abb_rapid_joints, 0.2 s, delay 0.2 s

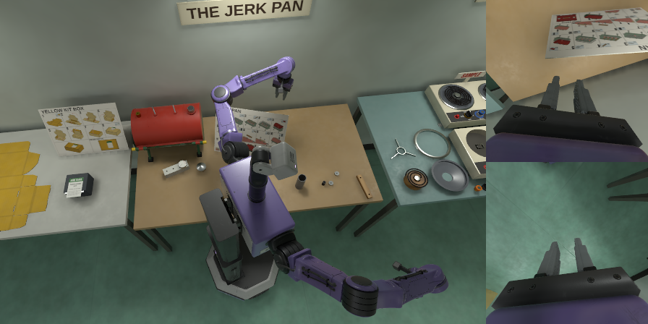R joints 164 42 -14 93 -19 -74 63, 454 -516 323, 0 0 -100, 79 62 0, 30. L joints 142 80 51 90 -36 -128 94, 455 515 383, 0 0 -100, -65 76 0, 30. Torso joints 796. Base. Camera -180 -372 1591, 20 44 -88, 91 -42 0
T_ROB_R: MoveAbsJ [164.2,42.4,-14.3,92.9,-18.5,-73.8,62.8], vmax, fine, tool0;
T_ROB_R: g_MoveTo 30.4;
T_ROB_L: MoveAbsJ [141.7,80.4,51.1,89.8,-36.5,-128.1,93.9], vmax, fine, tool0;
T_ROB_L: g_MoveTo 30.1;
Set_torso [796.0];
Set_base [0.0,0.0,0.0];

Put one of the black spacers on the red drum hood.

T_ROB_R: MoveAbsJ [164.1,42.4,-14.3,92.9,-18.5,-73.8,62.8], vmax, fine, tool0;
T_ROB_L: MoveAbsJ [140.2,79.7,50.9,92.2,-37.9,-124.7,91.6], vmax, fine, tool0;
T_ROB_L: g_MoveTo 35.1;
